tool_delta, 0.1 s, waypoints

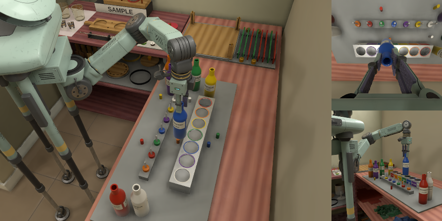R 28 704 659, -1 100 0, 31 0 95, 24. Base. Camera 981, -3 74 67, 100 4 0

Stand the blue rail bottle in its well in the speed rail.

R479482504500499500476 B501500500
